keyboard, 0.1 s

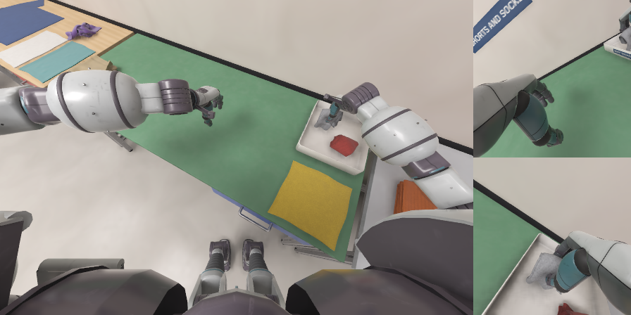R 471 635 553, -1 100 -1, 49 1 87, 15, tips 21 43 153, 30 77 155, 6 79 154. L -96 521 474, 5 99 13, -34 14 -93, 70, tips 21 -12 153, 30 -103 154, 6 -103 154. Base. Head 0 63. Camera 1513, 0 89 46, 100 0 0

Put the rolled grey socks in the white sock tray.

R> a4 f6 s5 x14
